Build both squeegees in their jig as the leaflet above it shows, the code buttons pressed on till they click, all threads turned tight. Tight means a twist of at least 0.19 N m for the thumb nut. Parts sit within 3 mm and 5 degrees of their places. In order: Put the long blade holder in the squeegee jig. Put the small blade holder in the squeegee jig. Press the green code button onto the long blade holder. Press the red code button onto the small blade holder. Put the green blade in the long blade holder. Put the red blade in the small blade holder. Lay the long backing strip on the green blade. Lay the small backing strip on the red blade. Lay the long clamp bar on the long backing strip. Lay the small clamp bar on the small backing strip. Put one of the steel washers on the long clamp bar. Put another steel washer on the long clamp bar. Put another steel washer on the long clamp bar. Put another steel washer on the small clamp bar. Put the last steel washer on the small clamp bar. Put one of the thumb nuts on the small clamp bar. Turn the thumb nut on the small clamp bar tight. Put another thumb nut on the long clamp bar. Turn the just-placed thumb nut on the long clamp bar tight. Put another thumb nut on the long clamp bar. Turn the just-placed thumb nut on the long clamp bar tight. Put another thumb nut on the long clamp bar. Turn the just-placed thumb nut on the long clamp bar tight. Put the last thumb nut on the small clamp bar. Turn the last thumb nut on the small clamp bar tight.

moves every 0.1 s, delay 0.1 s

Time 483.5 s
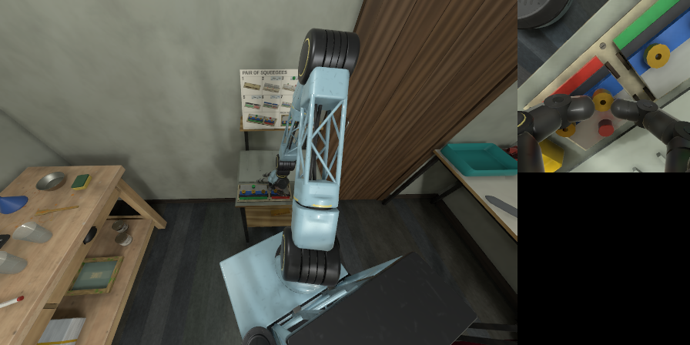C551 R530722395492599508426489566016t500478657i530619662m500518659r470619662e545540370

R499500499500549500500i500492505m500492496r500492505
R499500499500549500500t500506497m500491495r500493504
R499500500500549499500t500507497i500495503m500490495r500494504
R499500500500549499500i500493504m500489495r500493504
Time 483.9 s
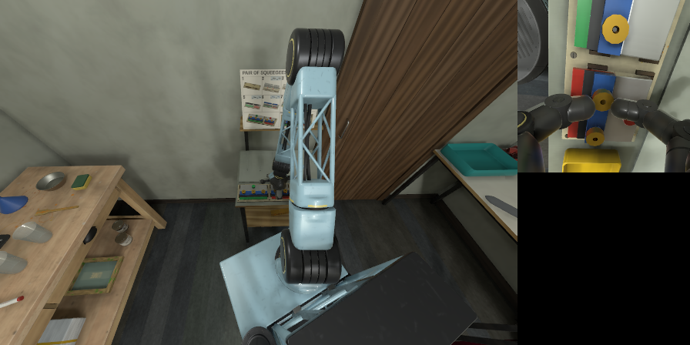C551 R531722394499599511495489599015t500479658i530607670m500518660r470607670e536539370

R499500500500548499500i500492504r500492504
R499500500500547500500i500493504
R499501500500543500500i500494503m500490495r500494503
R499501500500539500500t500506497m500491495
